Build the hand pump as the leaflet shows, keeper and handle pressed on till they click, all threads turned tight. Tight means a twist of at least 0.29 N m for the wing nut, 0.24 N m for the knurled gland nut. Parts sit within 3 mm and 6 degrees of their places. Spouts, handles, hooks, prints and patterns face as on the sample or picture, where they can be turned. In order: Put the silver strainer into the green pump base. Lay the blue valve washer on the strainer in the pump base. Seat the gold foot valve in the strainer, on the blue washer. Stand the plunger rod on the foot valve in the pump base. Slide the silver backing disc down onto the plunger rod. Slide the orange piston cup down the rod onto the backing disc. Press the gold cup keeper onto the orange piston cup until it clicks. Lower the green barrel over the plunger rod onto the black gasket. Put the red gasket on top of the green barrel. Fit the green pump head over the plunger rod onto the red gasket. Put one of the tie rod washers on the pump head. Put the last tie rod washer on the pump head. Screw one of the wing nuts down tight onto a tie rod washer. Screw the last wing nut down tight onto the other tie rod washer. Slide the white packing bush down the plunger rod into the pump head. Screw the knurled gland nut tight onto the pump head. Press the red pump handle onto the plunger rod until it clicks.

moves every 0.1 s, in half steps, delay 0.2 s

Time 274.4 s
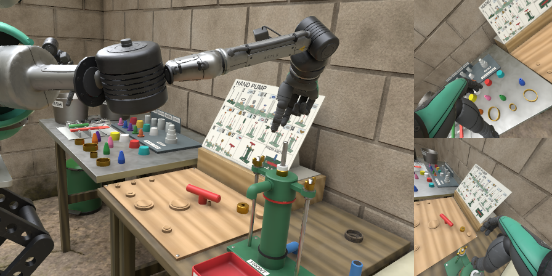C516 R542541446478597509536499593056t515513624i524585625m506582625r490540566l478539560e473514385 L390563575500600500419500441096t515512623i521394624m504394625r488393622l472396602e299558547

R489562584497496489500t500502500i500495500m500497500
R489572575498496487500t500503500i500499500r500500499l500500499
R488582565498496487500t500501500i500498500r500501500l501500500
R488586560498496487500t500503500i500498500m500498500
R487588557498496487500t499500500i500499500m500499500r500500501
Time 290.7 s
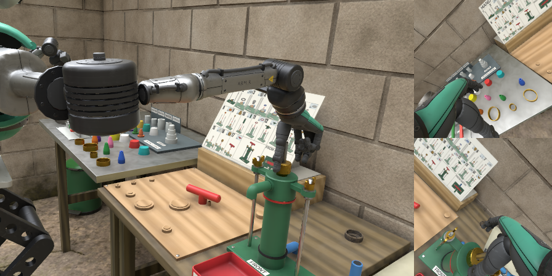C516 R550561435501600498569500572089t516492623i524597626m506596625r490540566l479539560e466519370 L390563575500600500419500441096t515512623i521394624m504394625r488393622l472396602e299558547

R507498539t500507502
R520498533t499508502
R531500523t497508501
R535500507t496506501
R535500492
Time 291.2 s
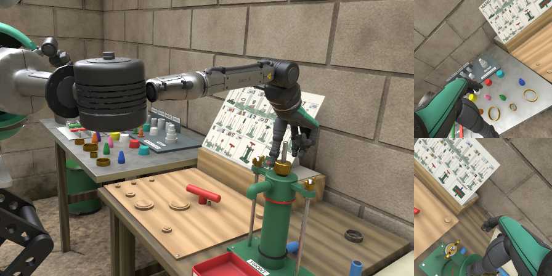C516 R551560443501600498569501572086t519495625i524597626m506596625r490540566l479539560e469518375 L389563575500600500419500441096t515512623i521394624m504394625r488393622l472396602e299558547

R527500481t497499499
R518500473t499496499
R506498466t500496499
R493500464t500495499
R480500467t500493499
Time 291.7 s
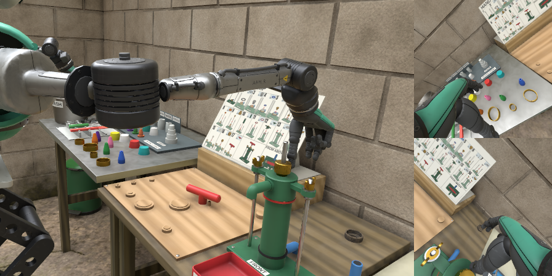C516 R559561441501600499569500572080t515501625i524597626m506596625r490540566l479539560e471519380 L390563575500600500419500441096t515512623i521394624m504394625r488393622l472396602e299558547

R469500477t501492499
R463500492t503491499
R461498507t505493499
R466498522t506496499
R475500534t506500500e500494500
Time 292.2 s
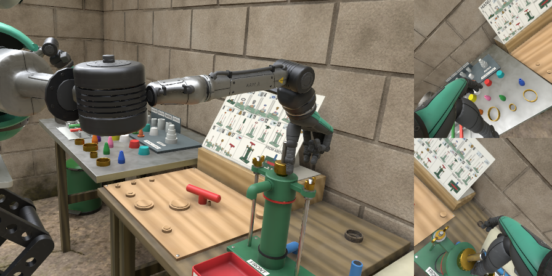C516 R554561434501600498569500572085t511496624i524597626m506596625r490540566l479539560e467519372 L390563575500600500419500441096t515512623i521394624m504394625r488393622l472396602e299558547

R491502539t504502501e508494514
R505500540t502504501e515496525
R519502532t500506501e519496532
R529500522t499506501
R534498506t497505501
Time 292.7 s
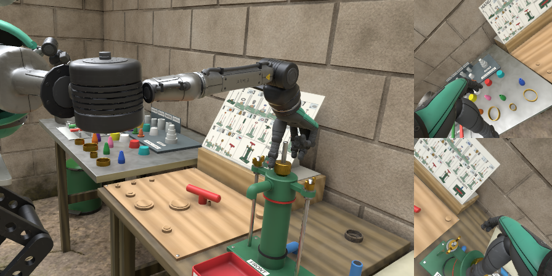C516 R550561442501600498569501572090t518491623i524597626m506596625r490540566l479539560e467518373 L389563575500600500419500441096t515512623i521394624m504394625r488393622l472396602e298558547

R535500492t496504501
R528500479t494502500
R520500470t495500500
R507500465
R493500464t497496500
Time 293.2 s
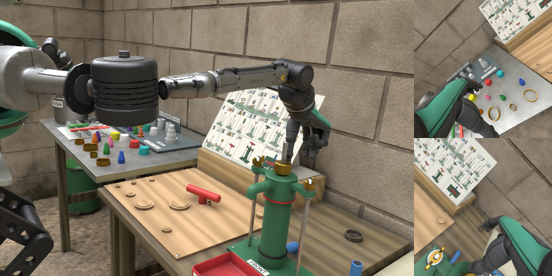C516 R558561443501600498569501572082t517500625i524597626m506596625r490540566l479539560e471518380 L390563575500600500419500441096t515512623i521394624m504394625r488393622l472396602e299558547

R480498470t499495499
R470498480t501495499
R465500493
R464500507t504495499
R469498521t506497500
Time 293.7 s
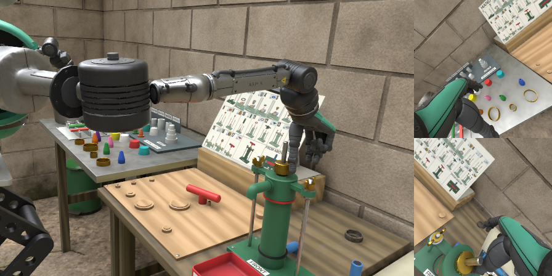C516 R556561435501600498569500572082t511499625i524597626m506596625r490540566l479539560e468519374 L390563575500600500419500441096t515512623i521394624m504394625r488393622l472396602e299558547

R474500536t507499500
R490500541t506502501
R506500541t505505501
R520500533t502506501
R531500523t500507501
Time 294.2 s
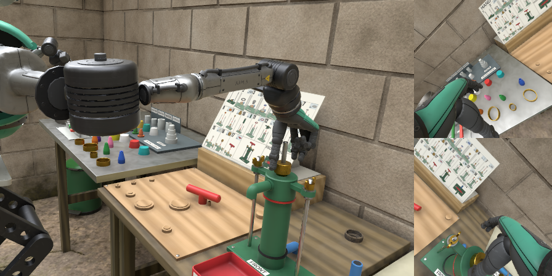C516 R549561439501600499569500573090t516491623i524597626m506596625r490540566l479539560e466519371 L389563575500600500419500441096t515512623i521394624m504394625r488393622l472396602e299558547

R534502506t498505501
R535500492t496503501
R528500479t495502501
R519500472t495500500
R507500465t497498500
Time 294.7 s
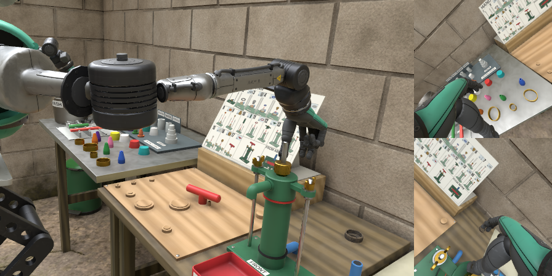C516 R556561444501600498569501572082t519499625i524597626m506596625r490540566l479539560e471519380 L390563575500600500419500441096t515512623i521394624m504394625r488393622l472396602e299558547

R493498464t497496499
R480498470t498494499
R470500480t500494499
R465500493t502494499
R464498507t504494499
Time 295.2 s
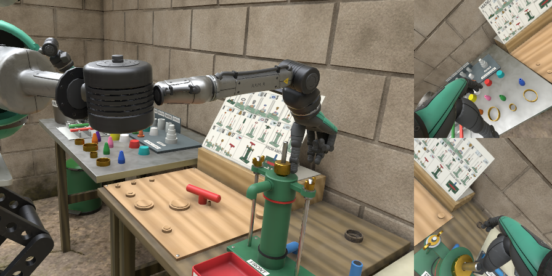C516 R557561435501600498569500572081t512501625i524597626m506596625r490540566l479539560e469519376 L390563575500600500419499441096t515512623i521394624m504394625r488393622l472396602e299558547

R469498521t506496499
R474500536t507499500e499492497
R489500542t505502501
R506498541t503504501
R521500531t501505501
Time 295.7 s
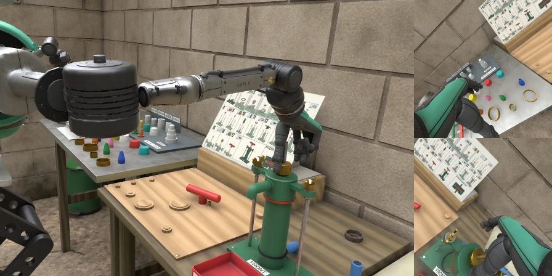C516 R549561437501600499569500573090t514492623i524597626m506596625r490540566l479539560e466519370 L390563575500600500419500441096t515512623i521394624m504394625r488393622l472396602e299558547

R531502518t499506501
R534500506
R535500492t496504501
R531500479t493503500
R523500469t492501500
